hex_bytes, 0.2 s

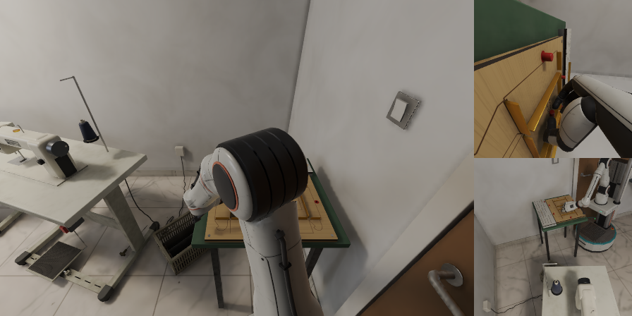R 61 649 580, 78 62 6, -7 0 100, 11, tips 24 44 154, 25 90 157, 9 62 105, -14 57 94, -30 56 84. Base. Head -23 36. Camera 1473, 0 59 81, 100 0 0

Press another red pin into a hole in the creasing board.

800800800800800800EDA80681C8078077E6801800800800800800800800800800800800800800800
